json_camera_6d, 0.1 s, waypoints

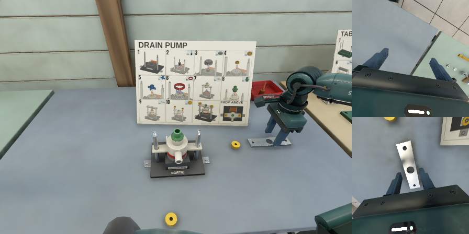R 323 63 572, 0 75 67, -6 -66 74, 46. L -436 67 301, 0 75 67, -96 18 -20, 110. Base. Head -16 42. Camera 1265, 0 -75 -67
{"right": {"position": [0.323, 0.063, 0.572], "rotation": [-0.998, 0.044, -0.047, -0.064, -0.665, 0.744], "gripper": 0.046}, "left": {"position": [-0.436, 0.067, 0.301], "rotation": [0.271, 0.641, -0.717, -0.962, 0.181, -0.202], "gripper": 0.110}, "base": [0.000, 0.000, 0.000], "head": [-0.274, 0.729]}

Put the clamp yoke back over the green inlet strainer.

{"right": {"position": [0.322, 0.076, 0.584], "rotation": [-0.998, 0.042, -0.054, -0.069, -0.660, 0.748], "gripper": 0.046}, "left": {"position": [-0.435, 0.067, 0.301], "rotation": [0.271, 0.641, -0.718, -0.962, 0.181, -0.202], "gripper": 0.110}, "base": [0.000, 0.000, 0.000], "head": [-0.269, 0.729]}
